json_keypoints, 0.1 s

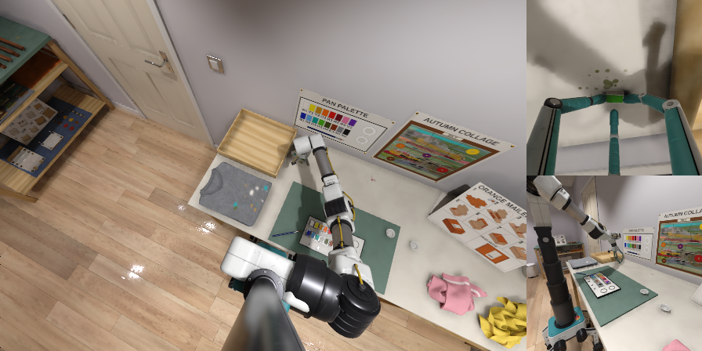R 668 36 817, 32 -9 -94, 68 71 17, 26, tips 0 -22 199, 18 13 199, -13 7 197. Base. Camera 27 19 2038, 33 15 -93, 40 -92 0
{"arm": {"points": [629.1, 46.2, 930.0, 651.7, 19.4, 812.9, 683.3, 52.1, 820.6], "thumb": [0.0, -21.5, 198.5], "index": [18.4, 12.7, 199.1], "middle": [-12.6, 7.1, 197.3]}, "base": [0.0, 0.0, 0.000]}

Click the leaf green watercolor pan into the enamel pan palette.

{"arm": {"points": [629.0, 46.1, 930.3, 656.7, 24.5, 814.5, 678.1, 46.6, 819.7], "thumb": [0.0, -16.8, 197.5], "index": [13.2, 6.0, 197.3], "middle": [-12.4, 6.8, 197.3]}}
